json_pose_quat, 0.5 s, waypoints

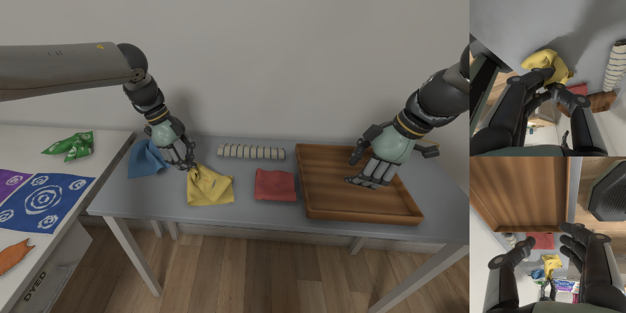R 560 -252 164, 17 25 -95, -98 5 -17, 40, tips 0 -30 145, 23 28 146, 0 28 147, -23 28 147. L 611 184 106, -8 -38 -92, 88 -47 11, 0, tips 0 5 145, 23 1 144, 0 -11 150, -23 2 144. Base. Camera 139 7 552, 75 7 -65, 9 -100 0
{"right": {"position": [0.560, -0.252, 0.164], "rotation": [0.152, -0.688, 0.709, 0.031], "gripper": 0.040, "thumb": [0.000, -0.030, 0.145], "index": [0.023, 0.028, 0.146], "middle": [0.000, 0.028, 0.147], "ring": [-0.023, 0.028, 0.147]}, "left": {"position": [0.611, 0.184, 0.106], "rotation": [0.146, 0.845, 0.496, -0.135], "gripper": 0.000, "thumb": [0.000, 0.005, 0.145], "index": [0.023, 0.001, 0.144], "middle": [0.000, -0.011, 0.150], "ring": [-0.023, 0.002, 0.144]}, "base": [0.000, 0.000, 0.000]}

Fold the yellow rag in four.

{"right": {"gripper": 0.039, "middle": [0.000, 0.027, 0.147]}, "left": {"position": [0.640, 0.231, 0.073], "rotation": [0.160, 0.837, 0.490, -0.183], "thumb": [0.000, -0.008, 0.138], "middle": [0.000, 0.005, 0.143], "ring": [-0.023, 0.002, 0.143]}}
